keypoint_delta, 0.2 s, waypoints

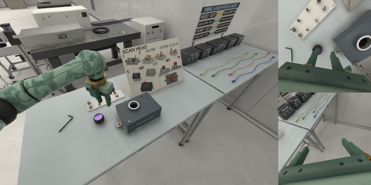R 590 345 248, 31 65 70, 92 0 -40, 110. L -163 409 363, 0 100 2, 92 1 -39, 39. Base. Camera 532, 0 69 72, 100 0 0

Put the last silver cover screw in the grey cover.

R500500500 L457502529501501511496501494
